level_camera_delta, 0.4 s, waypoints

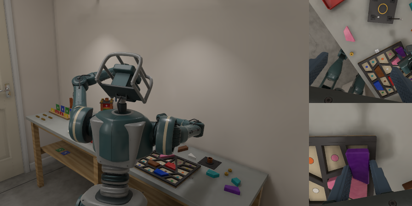R 73 713 1478, 1 100 -1, 45 0 90, 33. L -180 389 1496, 0 100 0, 99 0 14, 110. Base. Camera 764, 1 26 97, 100 -4 0

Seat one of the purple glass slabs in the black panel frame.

R500506500500500500467 L500500500
